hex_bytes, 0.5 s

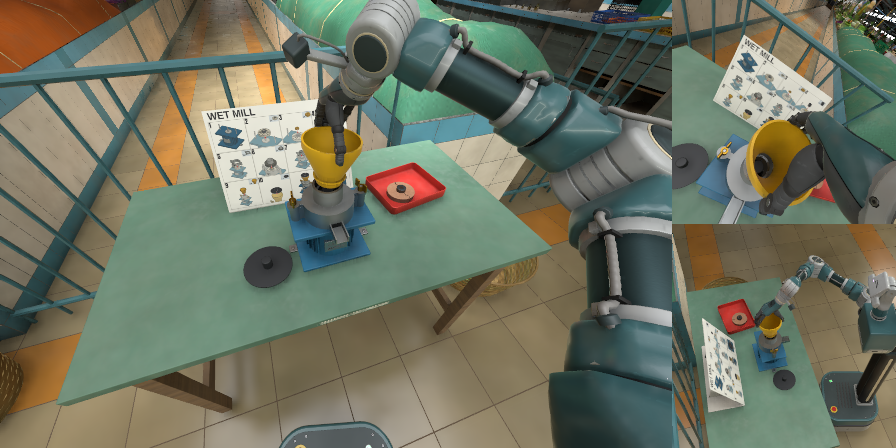R -15 256 453, -12 99 -4, -30 0 95, 96, tips 15 -19 119, 21 115 120, 4 114 121, -13 111 120, -28 104 102. Base. Head -3 47. Camera 565, 0 74 67, 100 0 0

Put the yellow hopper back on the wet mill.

8087E283F7A685F8100007FA7FA7F27FC8047F48107FD8058007D0814800800800800800800800800
